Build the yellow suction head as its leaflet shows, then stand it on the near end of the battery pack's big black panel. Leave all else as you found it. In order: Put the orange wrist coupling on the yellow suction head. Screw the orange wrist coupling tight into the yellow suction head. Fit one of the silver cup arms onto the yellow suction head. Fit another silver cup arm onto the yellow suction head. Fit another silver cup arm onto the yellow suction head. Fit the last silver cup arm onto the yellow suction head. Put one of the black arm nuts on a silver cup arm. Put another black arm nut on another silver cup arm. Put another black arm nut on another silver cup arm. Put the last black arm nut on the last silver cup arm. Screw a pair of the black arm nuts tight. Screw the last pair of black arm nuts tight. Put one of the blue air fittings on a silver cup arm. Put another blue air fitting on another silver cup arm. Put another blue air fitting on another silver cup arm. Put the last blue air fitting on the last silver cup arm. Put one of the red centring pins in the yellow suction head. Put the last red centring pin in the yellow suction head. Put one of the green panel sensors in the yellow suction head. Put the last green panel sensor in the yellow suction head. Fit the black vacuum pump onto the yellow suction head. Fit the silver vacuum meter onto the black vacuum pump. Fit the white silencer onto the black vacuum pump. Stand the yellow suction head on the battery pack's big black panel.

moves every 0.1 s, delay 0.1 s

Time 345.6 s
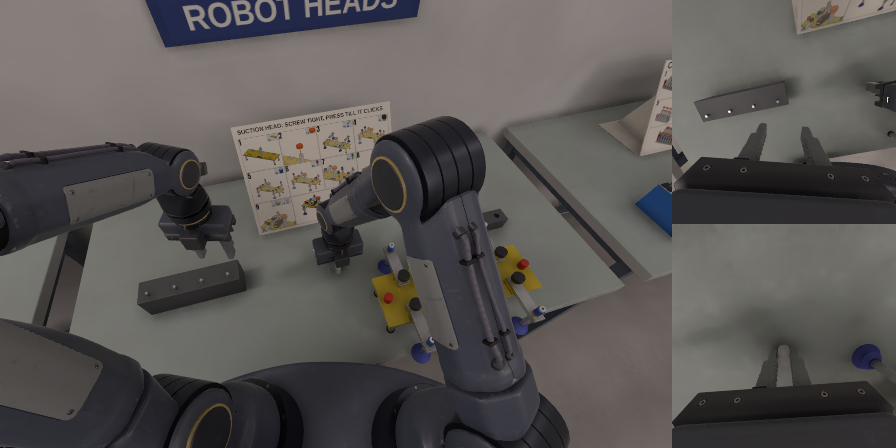C554 R501683345500600500596500527017e523559307 L440638329500600500600500497048e423537266 E501554

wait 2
R502486499
R505472498
R517462494
R531457491
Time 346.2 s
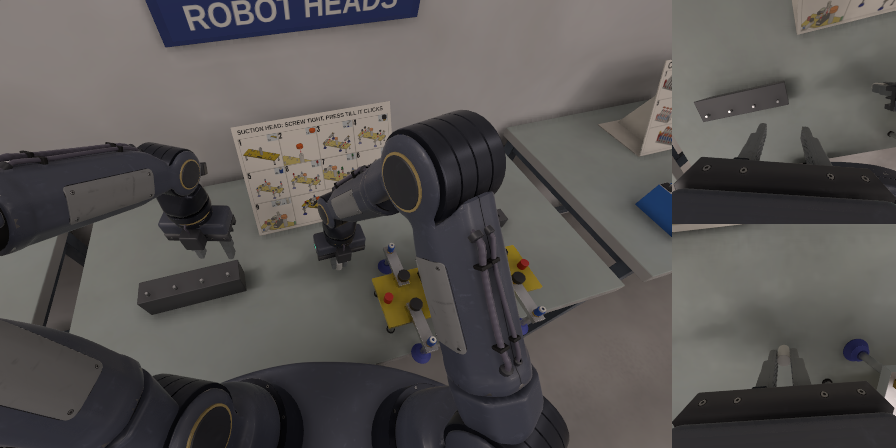C554 R504673344500600500596500527017e528552302 L440638329500600500600500497048e423537266 E501554

R544458488
R551462486
R554466485
R555469484
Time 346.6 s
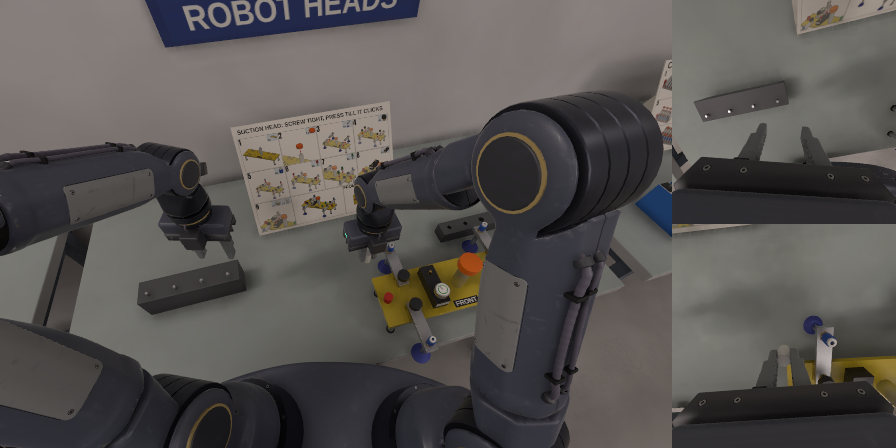C554 R524656339500600500596500527017e546541289 L440638330500600500600500497048e423537266 E501554

R557473484
R557478484
R553489485
R545502487
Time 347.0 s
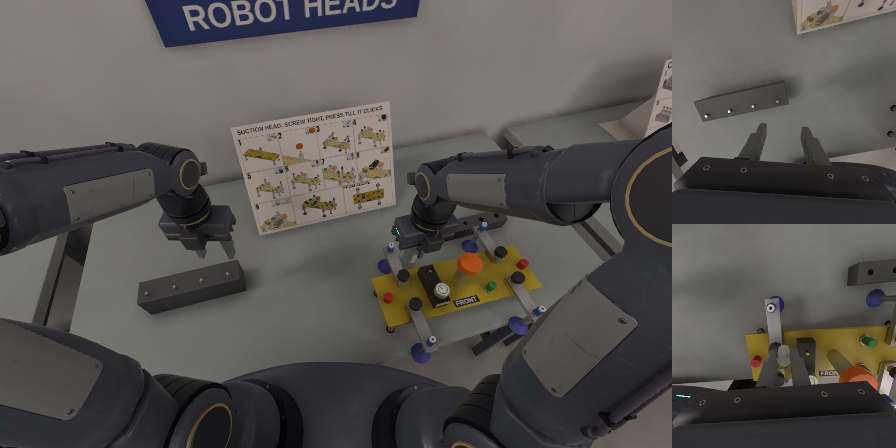C554 R547648332499600500596501527017e562536276 L440638330500600500600500497048e423537266 E501554

R526513493
R510517497
R501512499
hold
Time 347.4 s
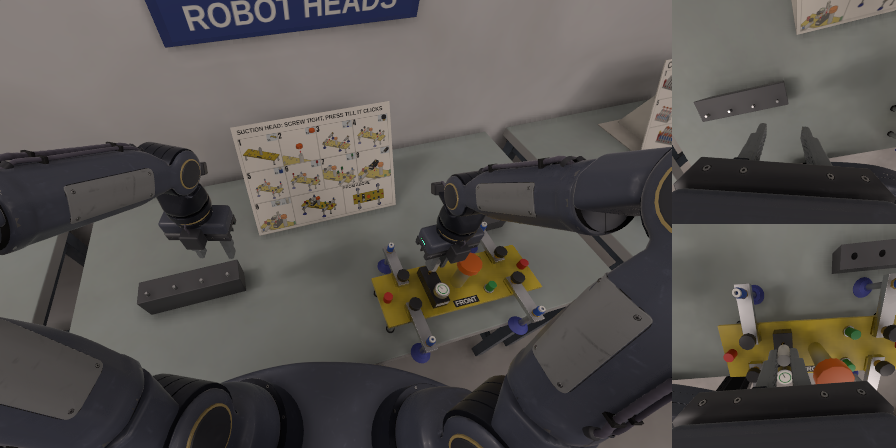C554 R554653330500600500596500527017e564537278 L440638330500600500600500497048e423537266 E501554

hold
hold
hold
R500501499
R500502499
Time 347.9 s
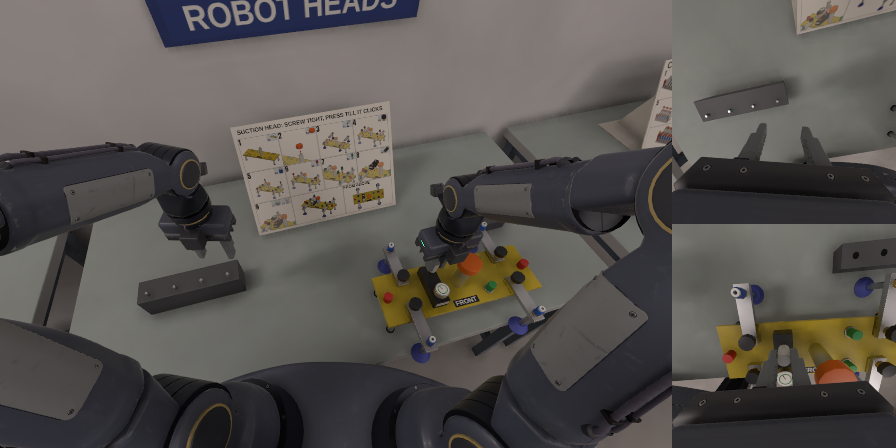C554 R554653330500600500596500527017e564537278 L440638330500600500600500497048e423537266 E501554

R500504499
R500505499
R500505499
R500505498
